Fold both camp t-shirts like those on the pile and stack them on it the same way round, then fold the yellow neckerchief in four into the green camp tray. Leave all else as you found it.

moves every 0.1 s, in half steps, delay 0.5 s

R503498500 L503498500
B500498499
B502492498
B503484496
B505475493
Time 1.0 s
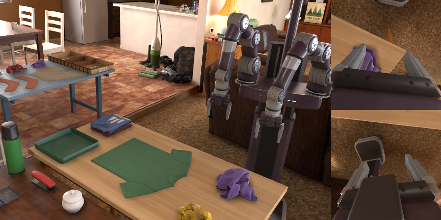C524 R579681642500600500407500537094e593558656 L633686591500600501593500464094e665572616

B506467490
B507461488
B508455487
B510448485
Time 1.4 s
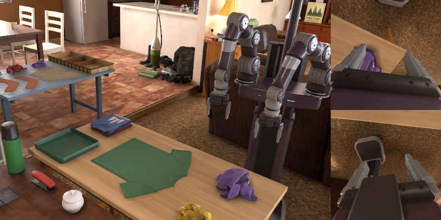C524 R577681642500600500407500537094e592558656 L631686591500600501593500464094e663572616

B510443484
B511439483
B512436481
B512434480
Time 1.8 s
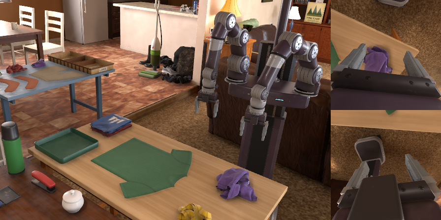C524 R560681649500600500408500540094e577558661 L612686596500600501592500461094e648572619

B511433481
R503498503 L503498503 B512433481
B512434481
B511435481
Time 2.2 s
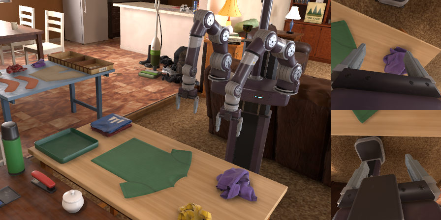C524 R529681661500600500411500545094e544558674 L578686605500600501589500455094e612572627

B511438482
B511443483
B510448485
B508453487
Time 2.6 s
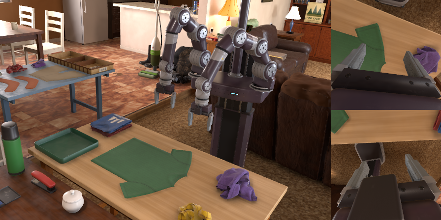C524 R502681674500600500413500550094e522558684 L548686616500600500587500451094e587572635

B507459488
B506466490
B505474492
B504482495
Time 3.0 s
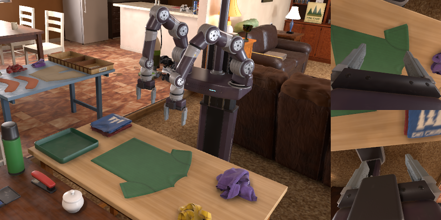C524 R473682691500600500416500555094e490558701 L515686630501600500584500446094e552572647

B502490497
hold
hold
hold
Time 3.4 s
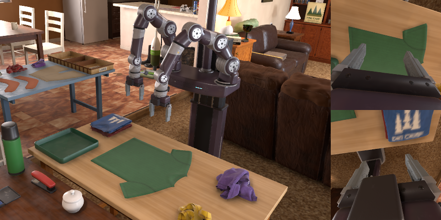C524 R459682699500600500418500557094e478558709 L499686637501600500582500443094e538572653

hold
hold
E507503
E527511
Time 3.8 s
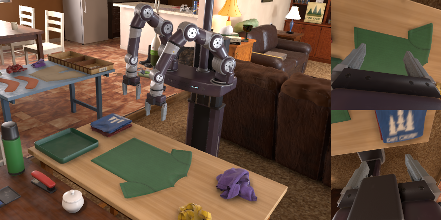C524 R455681701500600500418500558094e473558712 L495686639501600500582500443094e533572655

E552521
E565527
E556523
hold
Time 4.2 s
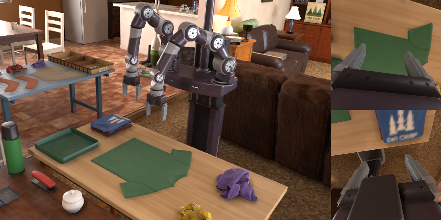C524 R455682701500600500418500558094e473558712 L495686639501600500582500443094e533572656

hold
hold
hold
hold
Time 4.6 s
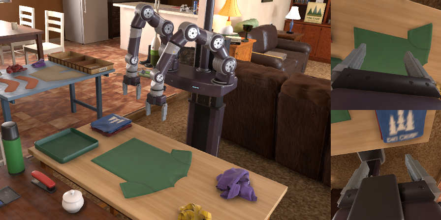C524 R456681701500600500418500558094e473558712 L495686639500600500582500443094e533572656

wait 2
R507502485500486500496 L516500495500514500496
R508504470500474500492 L532502489500528500493
R508506464500470500500 L537502486500532500500
R508506464500468500495 L535502487500530500496
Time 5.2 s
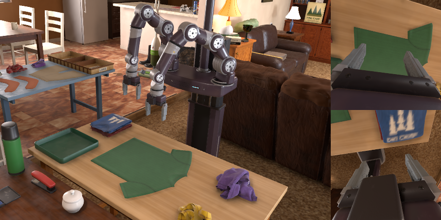C524 R456681701500600500418500558094e473558712 L495686639500600500582500443094e533572656

R507506465498468501500 L536504488500532500500
R507504465498468501496 L536504488500532500497
R507506465500468500500 L536504488500530500500
R507506465500470500496 L533502488500530500496
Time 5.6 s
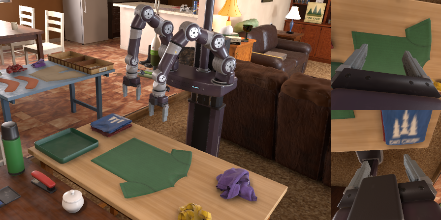C524 R456682697500600500412500547086e473559709 L499686638500600500573500432087e534571655

R507506465498470501500 L535502487499532498500
R506504464497468500496 L535502487499532498496
R507504465499470498500 L535504490500532500500
R507506465500470500496 L535504490500532500497
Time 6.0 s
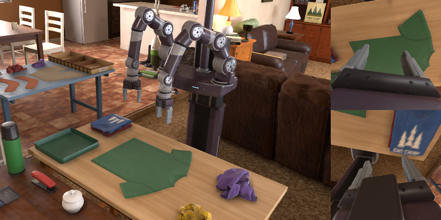C524 R457684689500600500403500524077e474561704 L507688635500600501555501416080e537570652

R507506465498468501500 L536502488500530500500
R507506465498468501495 L533502488498530501496
R507506465500470500500 L533504488497532500500
R507506465500470500496 L535504487499532498496
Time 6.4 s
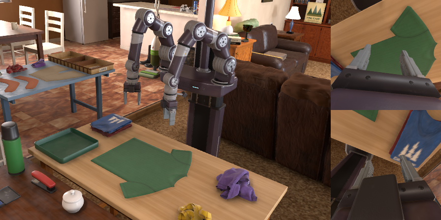C524 R458686681500600500400500500069e475563698 L514688632500600501533500406072e540569650

R504506465498470501500 L535502487500532500500
R507506465497470500496 L535502490500532500497
R507506465499470498500 L535502490499530498500
R507506465500468500496 L535502490499530498496
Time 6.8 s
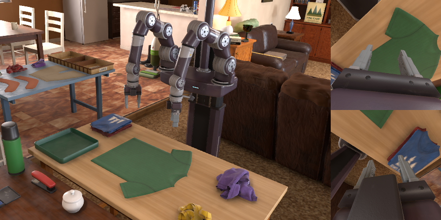C524 R460687673500600500403500477060e476565693 L521689629500600500509500400065e544568647

R505506466498468501500 L533504488500532500500
R505506466498470501496 L533504488500532500497
R504506465500470500500 L535502490500530500500
R507506465500468500495 L535502490499532498496
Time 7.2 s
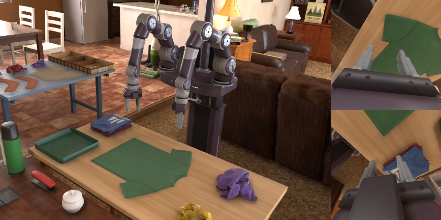C524 R461689664500600500412500452052e478569688 L529690626500600500482500402058e548568643

R507506465498470501500 L533504488499532498500
R506504468497472500500 L532502489500528500500
R504502482499482498500 L521500495500518500500
hold
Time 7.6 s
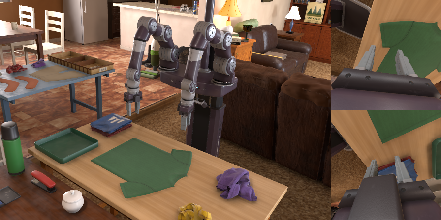C524 R462691656500600501426500432044e479572683 L537691624500600501459500409051e552568640

hold
hold
hold
hold
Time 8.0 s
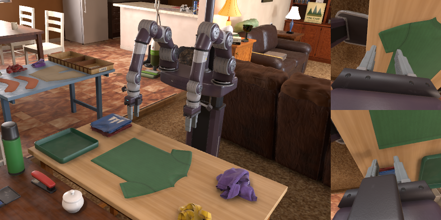C524 R463692650500600500440500420039e480575680 L542692621500600501442500419047e555568638

R501498502 L501498502
R501496504
hold
R501498502
